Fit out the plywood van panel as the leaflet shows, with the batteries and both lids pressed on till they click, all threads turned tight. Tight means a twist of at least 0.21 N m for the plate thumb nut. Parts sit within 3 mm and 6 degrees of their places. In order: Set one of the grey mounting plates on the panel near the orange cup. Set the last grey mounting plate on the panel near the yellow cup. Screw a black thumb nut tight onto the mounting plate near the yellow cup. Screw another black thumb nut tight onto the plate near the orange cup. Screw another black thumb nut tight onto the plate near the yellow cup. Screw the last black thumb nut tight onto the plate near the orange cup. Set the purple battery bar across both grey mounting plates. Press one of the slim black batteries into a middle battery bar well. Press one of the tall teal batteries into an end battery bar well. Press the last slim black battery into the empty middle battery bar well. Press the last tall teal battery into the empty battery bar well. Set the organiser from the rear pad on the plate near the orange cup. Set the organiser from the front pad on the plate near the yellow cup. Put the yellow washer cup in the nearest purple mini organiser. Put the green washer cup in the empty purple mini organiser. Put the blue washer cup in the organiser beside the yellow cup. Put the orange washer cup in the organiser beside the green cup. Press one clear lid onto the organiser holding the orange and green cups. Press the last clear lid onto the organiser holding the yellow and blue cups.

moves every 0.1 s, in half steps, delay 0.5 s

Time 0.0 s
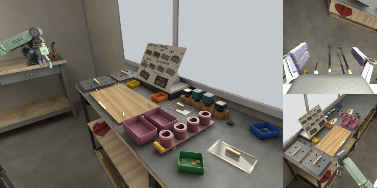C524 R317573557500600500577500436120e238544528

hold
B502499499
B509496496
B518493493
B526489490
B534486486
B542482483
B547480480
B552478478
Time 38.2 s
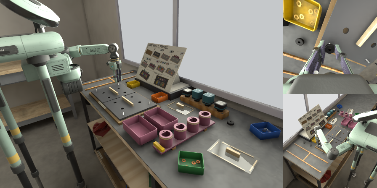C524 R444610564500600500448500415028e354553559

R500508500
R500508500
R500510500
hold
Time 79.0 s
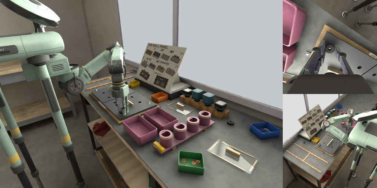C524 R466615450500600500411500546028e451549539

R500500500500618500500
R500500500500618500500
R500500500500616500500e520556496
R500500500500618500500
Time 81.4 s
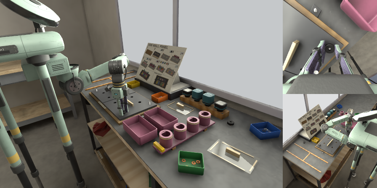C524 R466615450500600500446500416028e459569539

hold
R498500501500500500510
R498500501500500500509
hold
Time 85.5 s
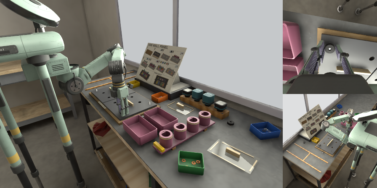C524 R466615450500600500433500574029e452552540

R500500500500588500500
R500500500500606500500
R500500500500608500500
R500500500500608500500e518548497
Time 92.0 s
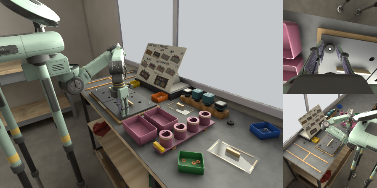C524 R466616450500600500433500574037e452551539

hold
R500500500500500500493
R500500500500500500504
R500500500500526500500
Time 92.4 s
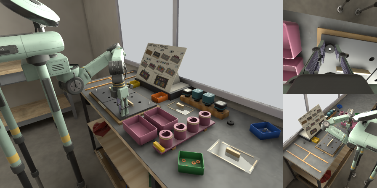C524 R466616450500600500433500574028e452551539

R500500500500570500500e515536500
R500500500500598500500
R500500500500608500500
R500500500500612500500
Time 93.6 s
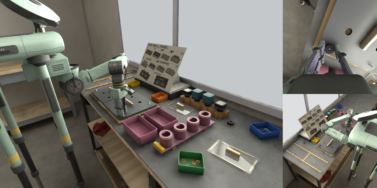C524 R466616450500600500568500574028e458568539

R497500499500612500500e498494501
R497500499500610500500e499496498
R497500499500610500500e499496498
R497500499500610500500
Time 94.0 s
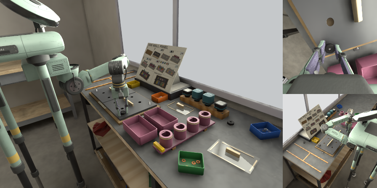C524 R466616450500600500600500500028e459569539

R497500499500612500500e499496498
R497500499500610500500
R497500499500610500500e498494501
R498500501501612502500e499498503
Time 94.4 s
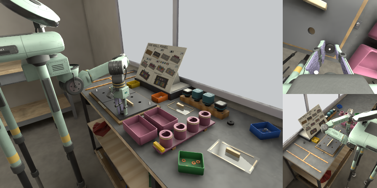C524 R466616450500600500568500426028e458568539

R498500501500610500500e499500498
R498500501500610500500e498498501
R498500501500608500500
R498500501500586500500
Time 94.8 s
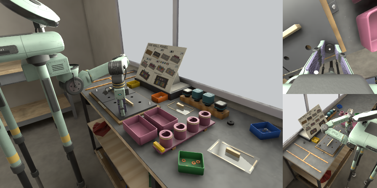C524 R466616450500600500480500402028e459569539

R498500501500542500500
hold
hold
R500500500500500500510
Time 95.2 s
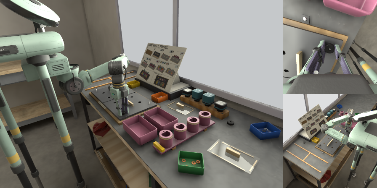C524 R466616450500600500420500440028e459570539

R500500500500500500509
hold
hold
R500500500500492500500
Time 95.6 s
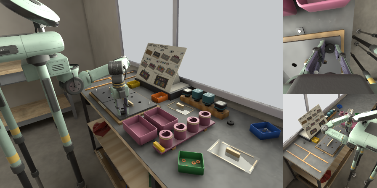C524 R466616450500600500410500456028e459572539

R500500500500452500500
R500500500500412500500
R500500500500392500500
R500500500500390500500
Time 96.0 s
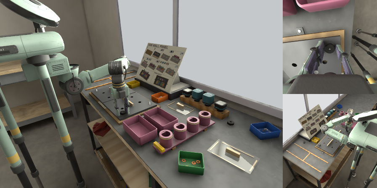C524 R466616450500600500410500456037e459572539

R500500500500390500500e482450503
R500498500500388500500
R501498502498390501500
R500500500498388501500
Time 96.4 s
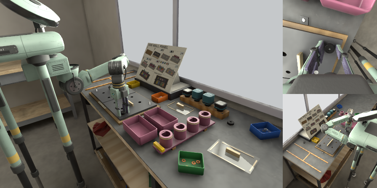C524 R466616450500600500447500415037e458566539

R500500500500388500500e496486500
R500500500500390500500e505512502
R500500500500388500500e503506501
R500500500500390500500e501502502
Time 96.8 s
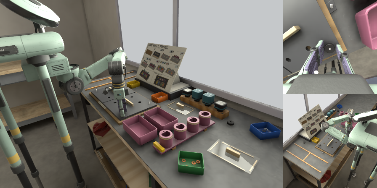C524 R466616450500600500537500407037e454555540

R500500500500390500500e498498501
R500500500500388500500e500500500
R500500500500386500500e498496501
R500500500500390500500e500500500
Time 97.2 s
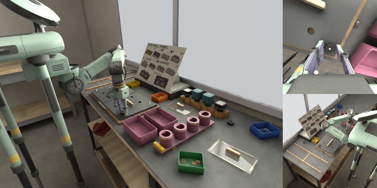C524 R466616450500600500594500466037e453554539

R500500500500388500500e498498501
R500500500499390498500e503510501
R500500500500390500500e500498500
R500500500500390500500e502502499
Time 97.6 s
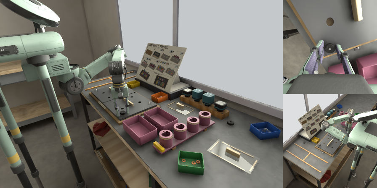C524 R466616450500600500593500537037e453553539

R500500500500386500500e497494499
R500502500500390500500e502504499
R500500500500390500500e497494499
R500500500500396500500e503506501
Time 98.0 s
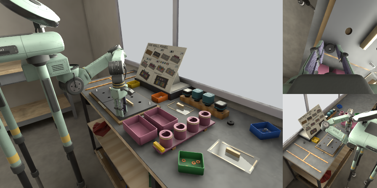C524 R466616450500600500524500597037e453554540

R498500501500438500500e505514502
R500500500500476500500
R500500500
hold
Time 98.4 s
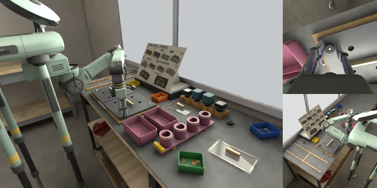C524 R466616450500600500452500588037e453553539

R500500500500502500487
hold
hold
hold
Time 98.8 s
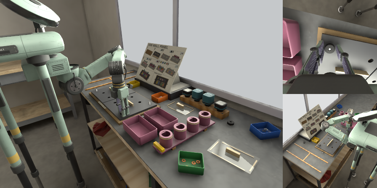C524 R466616450500600500429500571037e453554540

hold
hold
R500500500500500500493
R500500500500500500504
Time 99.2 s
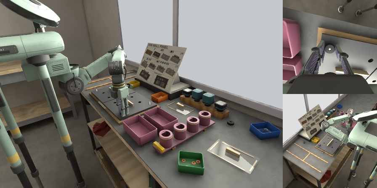C524 R466616450500600500430500571029e453555540

R500500500500508500500
R500500500500546500500
R500500500500588500500e516542502
R500500500500608500500
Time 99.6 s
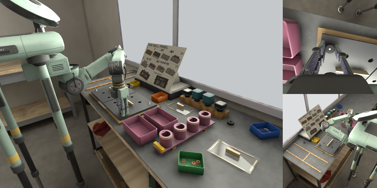C524 R466616450500600500430500571028e453555540

R500500500500612500500
R500500500500610500500e517550495
R500500500500612500500
R500500500500610500500e502506499
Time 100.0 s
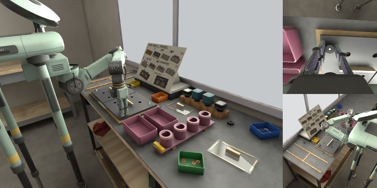C524 R466616450500600500457500590028e455559540

R499500498500612500500
R499500498500612500500e499494498
R499500498500612500500e500498500
R499500498500612500500e500498500
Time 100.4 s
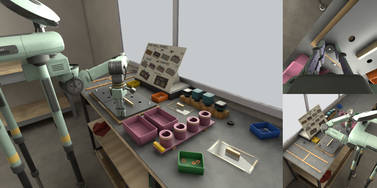C524 R466616450500600500548500588028e459569539

R499500498500612500500e500498500
R499500498500610500500e503504497
R499500498500612500500e499494498
R499500498500612500500
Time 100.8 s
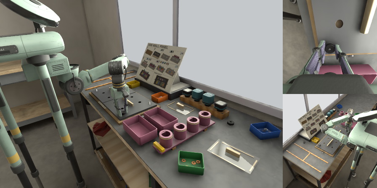C524 R466616450500600500595500532028e458569539

R497500499500612500500e499494498
R497500499500612500500e500498500
R497500499500612500500e499494498
R497500499500614500500e500498500
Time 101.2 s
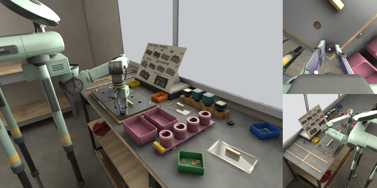C524 R466616450500600500587500451028e458568539

R497500499500612500500e502504499
R497500499500612500500e500500500
R497500499500614500500
R498500501500614500500e507526497
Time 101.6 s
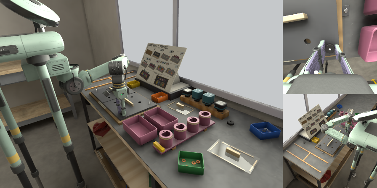C524 R466616450500600500511500401028e458568539

R498500501500604500500
R498500501500564500500
R498500501500522500500
hold
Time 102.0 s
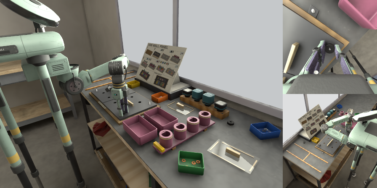C524 R466616450500600500433500426028e459570539

hold
R498500501500498500510
R498500501500498500509
hold
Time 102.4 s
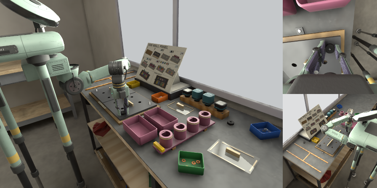C524 R466616450500600500409500458028e460574538

hold
R502500499500492500500
R500500500500454500500
R500500500500412500500
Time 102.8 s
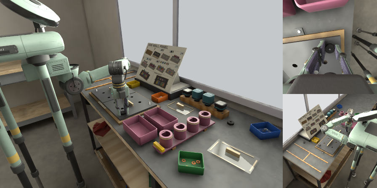C524 R465616450500600500410500457034e460574538

R500500500500392500500
R500500500500388500500
R500500500500388500500
R500500500500388500500
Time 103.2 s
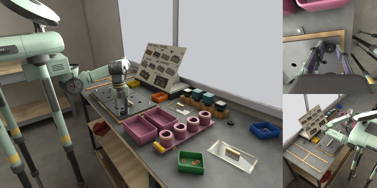C524 R466616450500600500417500444037e460573539

R500500500500388500500
R500500500500386500500
R500498500498386501500
R500498500497388499500e491486499
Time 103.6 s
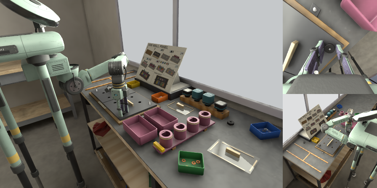C524 R466616450500600500485500401037e457563539

R500500500500390500500e498496501
R500502500500388500500e502504499
R500500500500388500500e498496501
R500500500500386500500e501504502
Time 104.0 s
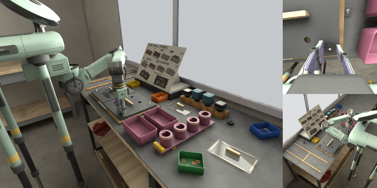C524 R466616450500600500565500424037e453553539

R500500500500388500500e503506501
R500500500500390500500e501504502
R500500500500390500500e499500503
R500500500500388500500e498498501
